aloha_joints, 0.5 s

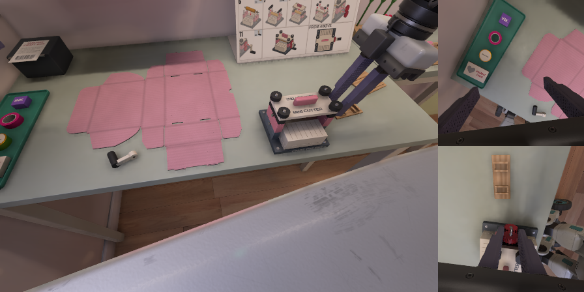R joints 125 91 -112 116 -75 95 128, 346 -391 74, 4 20 -98, -98 19 0, 28. L joints 127 33 -117 60 -61 101 -128, 549 298 220, 0 0 -100, 50 -87 0, 128. Torso joints 234. Base. Head -20 57. Camera 135 -26 390, 51 -18 -84, -33 -94 0
[2.210, 0.575, -2.045, 1.045, -1.069, 1.755, -2.231, 1.00, 2.186, 1.587, -1.947, 2.028, -1.307, 1.667, 2.241, 0.22, 0.234, 0.000, 0.000, 0.000, -0.340, 0.995]

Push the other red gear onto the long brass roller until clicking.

[2.210, 0.574, -2.045, 1.045, -1.069, 1.756, -2.230, 1.00, 2.177, 1.611, -1.934, 2.012, -1.308, 1.676, 2.194, 0.00, 0.234, 0.000, 0.001, 0.002, -0.339, 0.994]
